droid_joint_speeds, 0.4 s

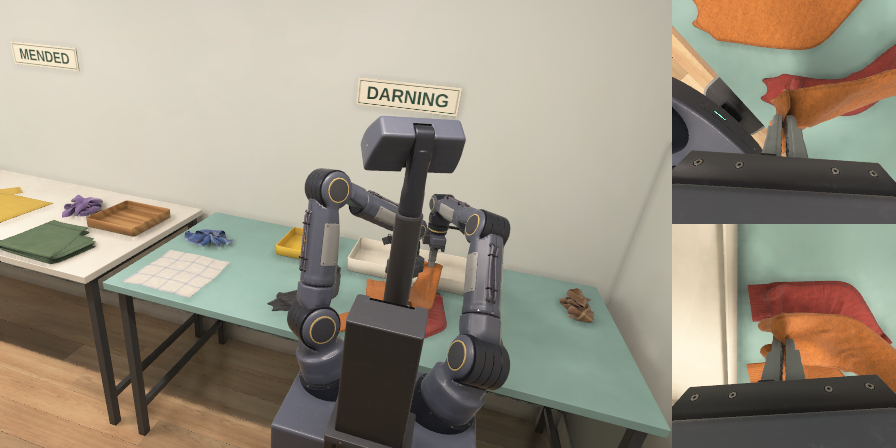R joints -21 52 -2 54 -17 82 101, 592 -63 167, 0 0 -100, -98 -22 0, 4. L joints -46 24 -8 106 -14 63 94, 349 13 167, 0 0 -100, 74 -67 0, 5. Torso joints 456. Base. Camera -789 -52 861, 89 23 -40, 28 -96 8

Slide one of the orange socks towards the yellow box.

[0.01, -0.01, 0.00, 0.01, 0.00, -0.01, -0.01, 0.96, -0.01, 0.01, 0.00, -0.01, 0.00, 0.00, 0.01, 0.96, 0.000, -0.001, 0.247, 0.004]
